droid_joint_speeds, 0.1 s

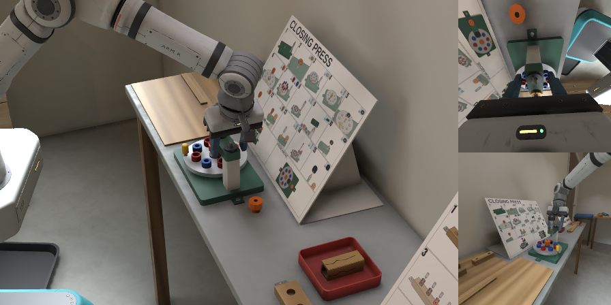R joints 12 37 80 17 75 -129, 639 -56 101, -12 31 -94, -93 -37 0, 54. Torso joints 383. Camera 666 -1383 991, -2 83 -56, 100 1 -2

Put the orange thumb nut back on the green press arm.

[0.07, -0.06, -0.32, -0.13, 0.30, 0.07, 0.51, -0.001]
